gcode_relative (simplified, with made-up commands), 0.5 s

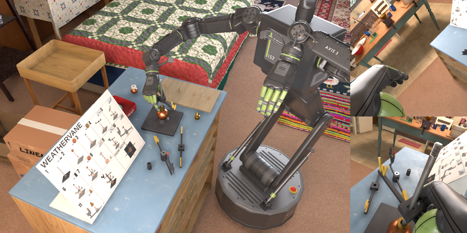R 513 -276 111, -15 38 -91, 82 56 10, 31, tips 15 15 124, 15 79 125, 5 44 79, -10 41 65, -21 39 59. L 384 178 389, 0 0 -100, -95 -31 0, 96, tips 15 12 123, 21 -106 124, 4 -106 125, -13 -107 122, -28 -104 102. Base. Camera 1077 639 1059, -42 -59 -69, -81 58 -1

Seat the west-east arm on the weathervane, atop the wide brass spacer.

T1 G91 G1 X-0.4 Y-3.8 Z0.3 A0.0 B0.1 C-0.1 S31.0
T1 M100 (middle) 1.0 -0.8 -0.9
T1 M100 (ring) 0.0 -1.0 1.1
